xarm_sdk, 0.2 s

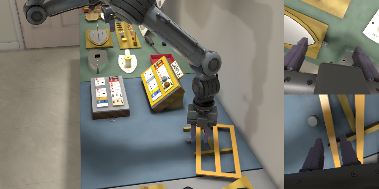R 468 -540 59, 0 0 -100, 93 -36 0, 34. L 292 357 151, 10 14 -99, 14 -98 -12, 94. Base. Camera 80 -1340 789, 19 82 -54, 97 -23 0
right.set_servo_cartesian([467.6, -540.0, 58.6, 179.9, 0.0, 69.0])
right.set_gripper_position(305)
left.set_servo_cartesian([292.5, 356.6, 151.4, -172.8, -6.6, 7.0])
left.set_gripper_position(846)
base.move(0.0, 0.0, 0.0)

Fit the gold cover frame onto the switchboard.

right.set_servo_cartesian([467.6, -540.0, 47.6, 179.9, 0.0, 69.0])
